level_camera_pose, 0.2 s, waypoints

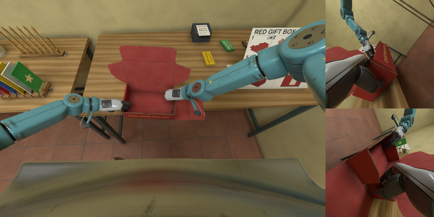R 49 591 373, 4 90 44, -100 -1 10, 0, tips 11 40 123, 20 52 125, 1 52 124. L -188 597 315, 30 89 34, -94 34 -6, 4, tips 9 -38 122, 17 -55 124, 4 -58 125. Base. Head -1 62. Camera 633, 0 88 47, 100 0 0
R512648343504590544400499510000t500500500i500500500m500500500 L453649329530589534406534494004t500500500i500500500m500500500 B500500500 E500500

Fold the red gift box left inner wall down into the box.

R513649344504590544401500510000t505529486i499481491m504486492 L453649329532588534407535495000t509475490i503517492m500510495 E501500
